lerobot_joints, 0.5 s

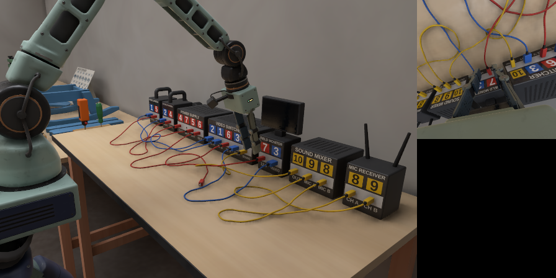R joints 2 31 -7 99 6 33 -4, 614 -78 100, 30 -4 -95, 13 99 0, 34. Torso joints 316. Base. Camera -70 -751 415, 59 75 -30, 79 -61 0
{"j1.pos": 2.5, "j2.pos": 30.9, "j3.pos": -6.6, "j4.pos": 98.7, "j5.pos": 5.6, "j6.pos": 33.2, "j7.pos": -4.2, "grip.pos": 25, "t1.pos": 316.5, "forward.pos": 0.0, "left.pos": 0.0, "turn_left.pos": 0.0}

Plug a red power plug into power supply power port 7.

{"j1.pos": -24.8, "j2.pos": 30.7, "j3.pos": -31.1, "j4.pos": 103.8, "j5.pos": 1.6, "j6.pos": 38.9, "j7.pos": 52.5, "grip.pos": 25, "t1.pos": 316.4, "forward.pos": 0.1, "left.pos": 0.0, "turn_left.pos": 0.0}
